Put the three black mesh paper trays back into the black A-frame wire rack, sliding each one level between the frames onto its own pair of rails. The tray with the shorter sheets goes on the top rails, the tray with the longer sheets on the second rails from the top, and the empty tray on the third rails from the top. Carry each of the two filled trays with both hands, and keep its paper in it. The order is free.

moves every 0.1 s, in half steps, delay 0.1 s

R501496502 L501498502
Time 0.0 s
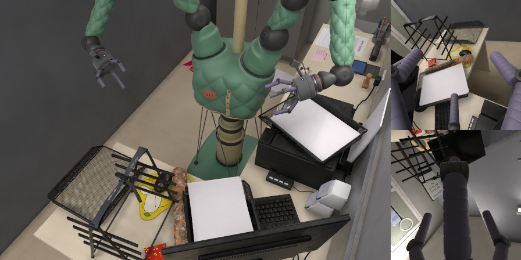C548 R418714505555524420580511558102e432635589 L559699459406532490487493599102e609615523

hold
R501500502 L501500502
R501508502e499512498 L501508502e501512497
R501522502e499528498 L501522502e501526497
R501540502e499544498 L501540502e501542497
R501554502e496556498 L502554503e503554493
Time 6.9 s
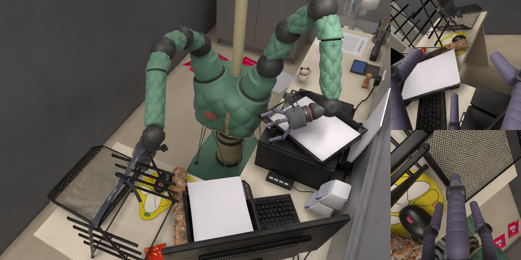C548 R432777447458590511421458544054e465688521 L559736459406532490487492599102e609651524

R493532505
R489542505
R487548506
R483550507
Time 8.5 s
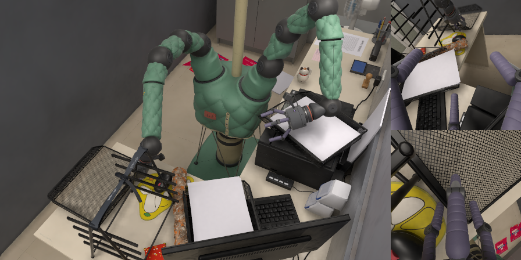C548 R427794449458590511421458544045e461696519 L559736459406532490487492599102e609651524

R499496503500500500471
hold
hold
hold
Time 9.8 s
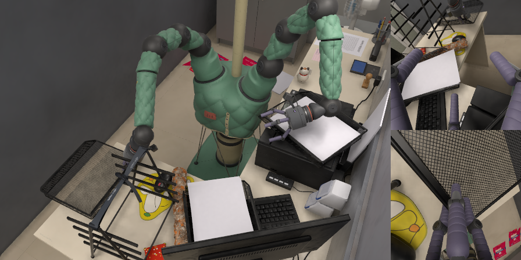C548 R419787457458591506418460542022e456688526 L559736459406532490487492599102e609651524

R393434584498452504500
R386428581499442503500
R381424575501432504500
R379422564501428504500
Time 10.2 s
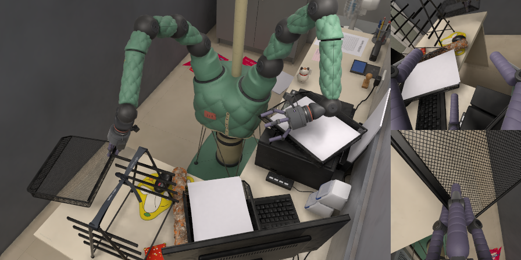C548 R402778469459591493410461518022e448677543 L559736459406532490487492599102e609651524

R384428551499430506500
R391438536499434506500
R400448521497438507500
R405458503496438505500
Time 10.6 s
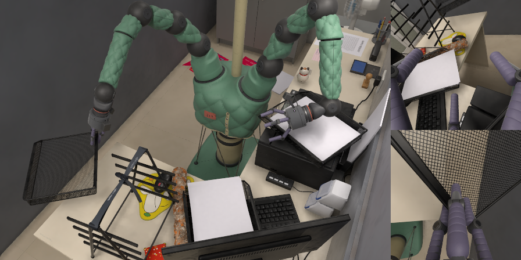C548 R384768477465591478410461481022e441670558 L559736459406532490487493599102e609651524

R410468489496436505500
R419478471496432505500
R426486456496428505500
R441490446496432505500
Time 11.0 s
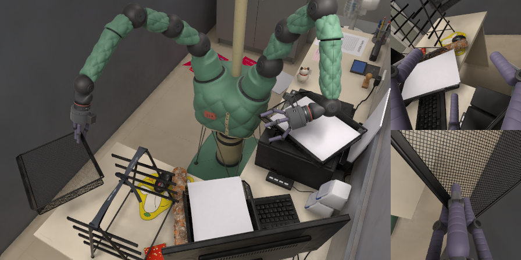C548 R370763475475591466423460449022e435673561 L559736459406532490487493599102e609651524

R456494443498438504500
R472496449497452502500
R484496463497466502500
R493496476
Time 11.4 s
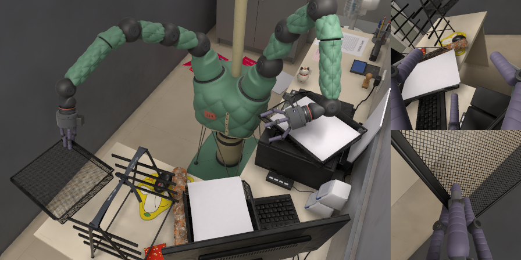C548 R362764466487591460445460427022e428685554 L559736459406532490487493599102e609651524

R498494489
R501494497494496499500
hold
R501494502
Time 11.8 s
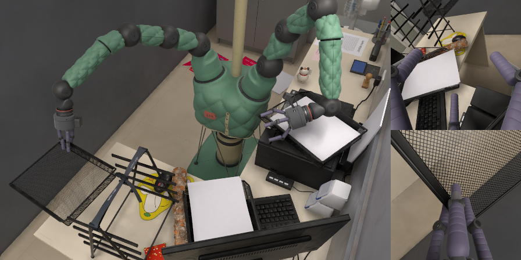C548 R362764464489590459450459424022e427689551 L559736459406532490487493599102e609651524

R501494502496498498500
hold
hold
hold
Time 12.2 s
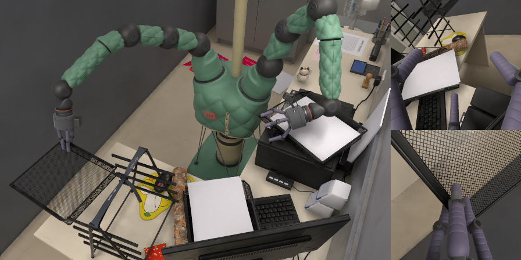C548 R362764464491590458450459423022e427689551 L559736459406532490487493599102e609651524

R502494499
R502494496497498499500
R504496492498498501500
R507496485499496503500
R511496478499494503500
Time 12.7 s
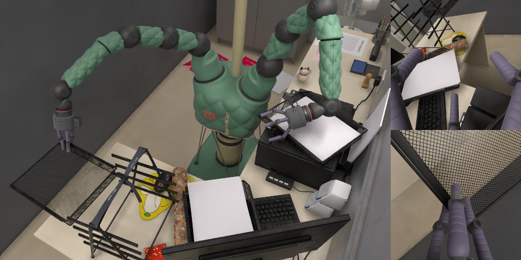C548 R362764463491591459451460423022e427690551 L559736459406532490487493599102e609651524

R515496473499492503500
R521496466498490501500
R523496462498490501500
R528496459496488501500
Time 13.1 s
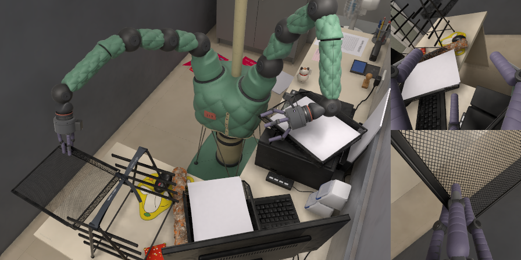C548 R364764459491591460455460420022e428692547 L559736459406532490487493599102e609651524

R531496457496488501500
R534496457496488498500
R538496457497488499500
R545496457497490499500
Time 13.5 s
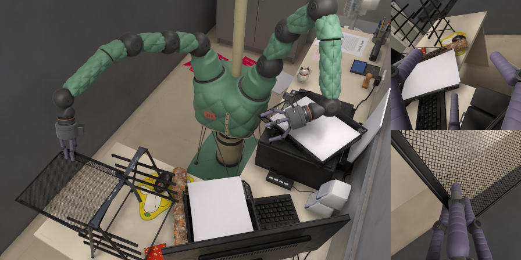C548 R369764452494591459460460417022e429695543 L559736459406532490487493599102e609651524

R554498458497490499500
R565496460
R575498460496494498500
R583498462
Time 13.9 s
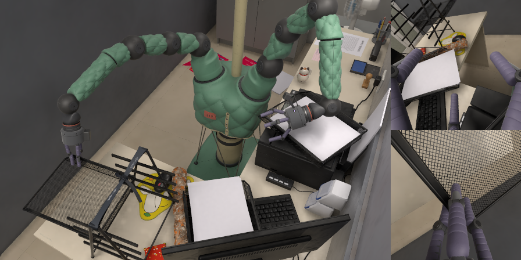C548 R377765445495591459465460415022e432696539 L559736459406532490487493599102e609651524

R590498462
R594498464496498498500
R595498466
R589500467
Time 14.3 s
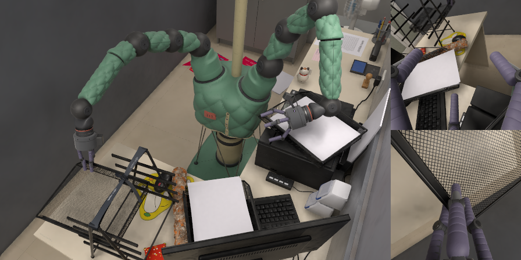C548 R391765438496591459465460415022e437691537 L559736459406532490487492599102e609651524

R580502471
R566504476
R551504482
R535504488
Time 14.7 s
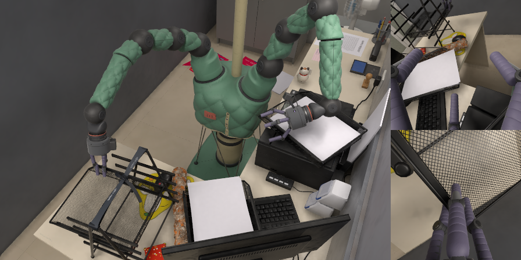C548 R404766433496591459466460415022e442687535 L559736459406532490487492599102e609651524

R523504491500500500532
hold
hold
hold
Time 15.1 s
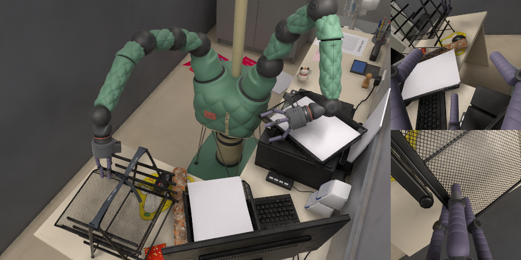C548 R407767432496591459466461415022e444687533 L559736459406532490487492599102e609651524

hold
hold
hold
hold
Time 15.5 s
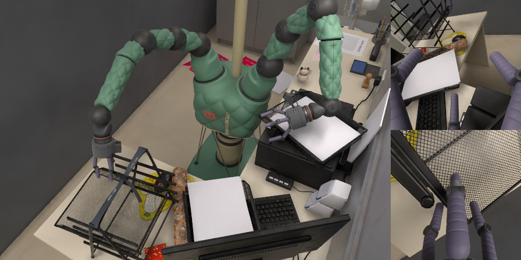C548 R407767432496591459466460415054e444687534 L559736459406532490487492599102e609651524

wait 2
R497490507
R491484511
R476474519
R462468526498500501491
R436464534497500502500
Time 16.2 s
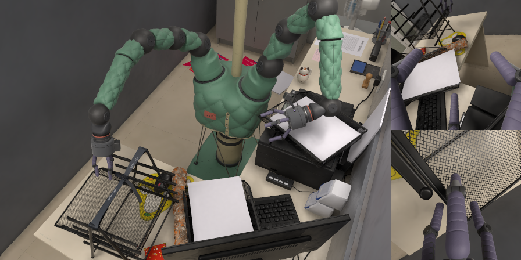C548 R406766433496591459466460415054e443686535 L559736459406532490487492599102e609651524

R414466540494500502478
R392480541488500504500
R380498534480500506461
R378520516469500512500
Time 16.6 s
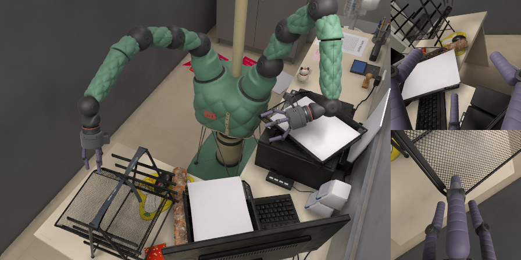C548 R394761438495590456466457416041e439686539 L559736459406532490487492599102e609651524

R385534499460500516477
R408544479454500517500
R431546463450502520500
R451546454452502519500
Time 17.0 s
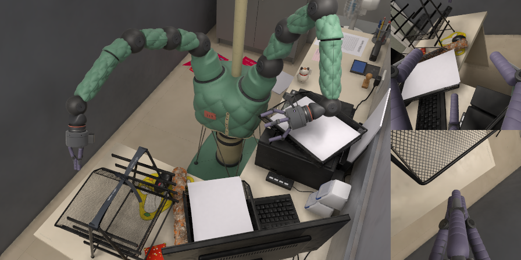C548 R376766439490580440470440426002e432692543 L559736459406532490487493599102e609651524

R471542447455504519500
R486538444459504518500
R506530442467504516500e520586476
R525522444474502511500e535590476
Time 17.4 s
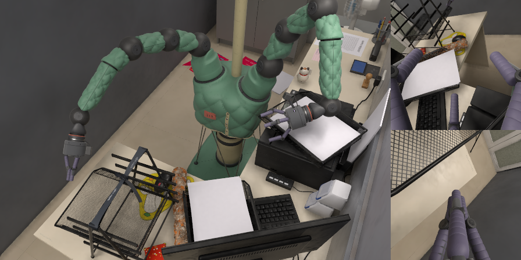C548 R370773430483561422476421443002e429701542 L559736459406532490487493599102e609651524

R545510449e547572480
R560502456491500504500e548548481
R567496463e545524484
R570496468e543510488
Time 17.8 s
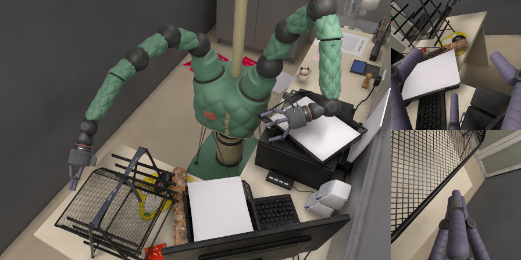C548 R375776422480551416480414453002e435712539 L559736459406532490487492599102e609651524

R570496471e540508487
R573498472e539510485
R566496476e536508489
R558498479e532508490
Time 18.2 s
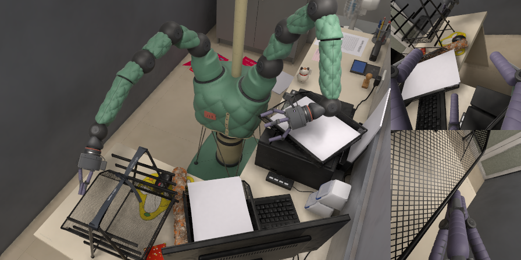C548 R385776417479550416480414453002e441713537 L559736459406532490487493599102e609652524

R546496485e524506493
R534496489e519510492
Re510510493
R511496498
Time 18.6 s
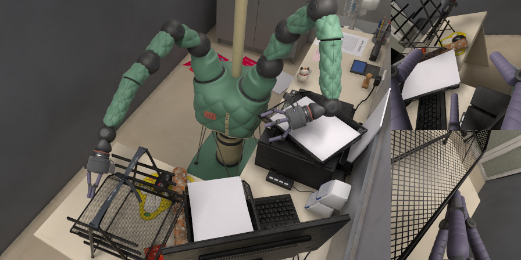C548 R394776413479550416480414453002e446714536 L559736459406532490487492599102e609652524

hold
hold
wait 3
R496494508
R491492511500500500510
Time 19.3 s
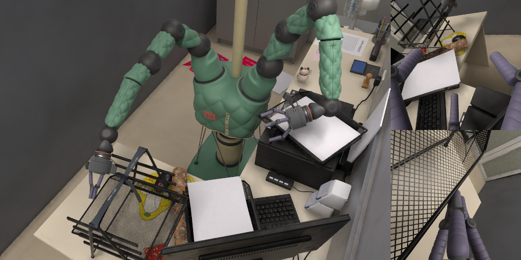C548 R395776413479550416480414453002e447714536 L559736459406532490487492599102e609652524

R482488520500500500504e498506511
R478484528499500498507e498506518
R479478544502502496500e495490525
R482470559504504495509e493466536
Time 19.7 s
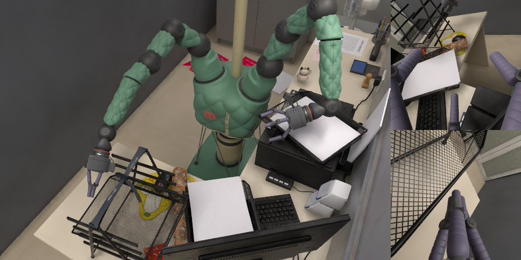C548 R393775415479550416480414453004e447715538 L559736459406532490487492599102e609652524

R489462578507506493500e492432552
R500456595512508489514e496408564
R514450612514510485500e495382574
R530446625519512482505e502364584 L500498500
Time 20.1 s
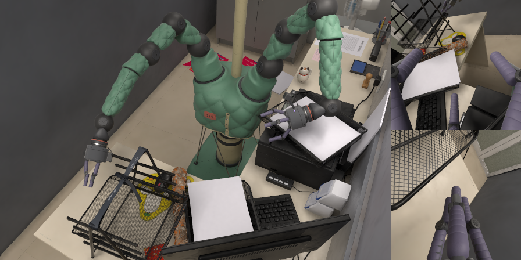C548 R391770426479554418476416451019e446706545 L559736459406532490487492599102e609652524

R550444633521514478500e510358588 L500500493496502498500
R566442634523516477506 L499504481489506495491
R579446621521516478500 L496508466483510493500
R589452604521516481500 L496512452478514489500
